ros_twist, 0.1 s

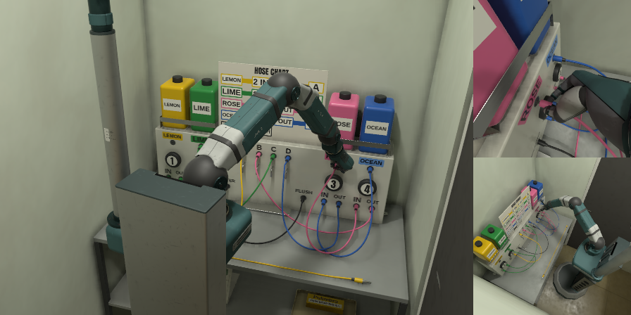R 752 -173 252, 54 46 -70, 15 -88 -46, 1, tips 13 36 123, 16 59 125, 6 44 68. Base. Camera -815 -520 1072, 80 40 -45, 45 -89 1

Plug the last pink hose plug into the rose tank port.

twist: {linear: {x: 0.019, y: 0.002, z: -0.018}, angular: {x: 0.00, y: 0.00, z: 0.00}}
gripper: {position: 0.000}
thumb: {thumb_x: 0.000, thumb_y: 0.000, thumb_z: 0.000}
index: {index_x: 0.000, index_y: 0.000, index_z: 0.000}
middle: {middle_x: 0.000, middle_y: 0.000, middle_z: 0.000}
cmd_vel: {linear: {x: 0.000, y: 0.000}, angular: {z: 0.00}}
